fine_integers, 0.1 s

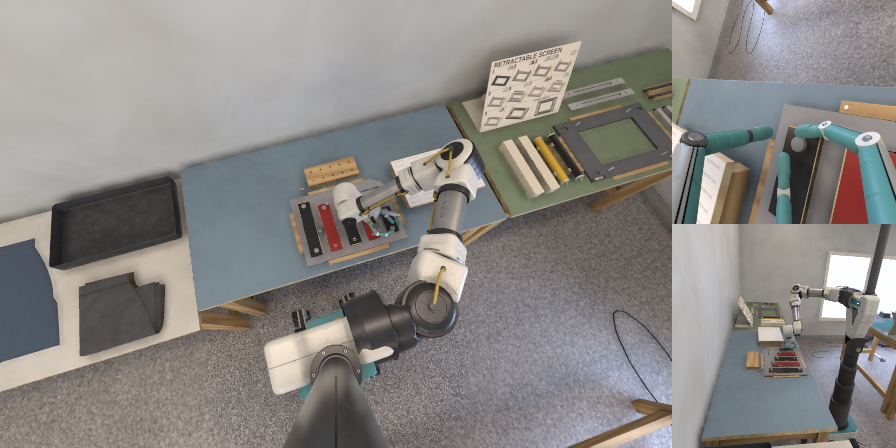R 352 -365 56, -28 -63 -72, 27 67 -69, 30, tips 0 -21 199, 19 10 199, -19 10 200. Base. Camera 31 -23 1140, 34 -11 -93, -30 -95 0
35195,-36542,5572,-5359,-27180,10806,3000,0,-2117,19908,1896,1035,19897,-1873,1042,19963,0,0,0

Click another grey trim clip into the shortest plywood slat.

35200,-36550,5743,-5904,-29101,6665,3005,0,-2154,19902,1870,1020,19897,-1861,1044,19968,3,3,1
